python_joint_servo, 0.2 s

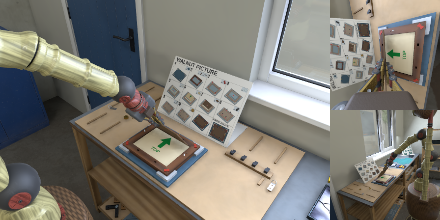R joints 12 -22 39 113 29 19 55, 545 -66 960, 57 4 -82, -82 5 -57, 3. Torso joints 80. Camera -37 -628 1597, 61 54 -58, 66 -75 -2
arm.servo_j([0.211, -0.393, 0.674, 1.980, 0.507, 0.325, 0.963])
arm.gripper.move(0.003)
torso.move(0.080)

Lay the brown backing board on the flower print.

arm.servo_j([0.215, -0.397, 0.699, 1.972, 0.546, 0.315, 0.925])
arm.gripper.move(0.000)
